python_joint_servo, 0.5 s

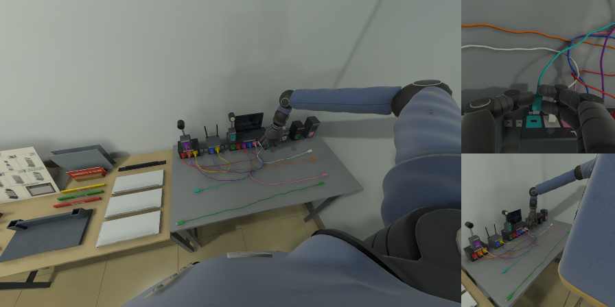R joints 83 55 -106 93 -65 -3 37, 761 -417 843, 3 8 -100, -1 100 8, 6, tips 0 -17 159, 15 9 160, -15 15 160. Torso joints 807. Base. Head -12 50. Camera 133 -24 1618, 62 -13 -77, -21 -98 0
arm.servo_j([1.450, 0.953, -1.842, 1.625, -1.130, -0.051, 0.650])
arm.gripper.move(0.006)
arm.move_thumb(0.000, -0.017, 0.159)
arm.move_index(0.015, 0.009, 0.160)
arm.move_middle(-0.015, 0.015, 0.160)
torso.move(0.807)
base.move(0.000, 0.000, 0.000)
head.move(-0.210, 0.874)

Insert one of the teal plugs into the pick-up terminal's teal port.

arm.servo_j([1.436, 0.916, -1.846, 1.558, -1.109, -0.043, 0.625])
arm.gripper.move(0.000)
arm.move_thumb(0.000, 0.004, 0.145)
arm.move_index(0.015, -0.008, 0.150)
arm.move_middle(-0.015, -0.004, 0.150)
torso.move(0.808)
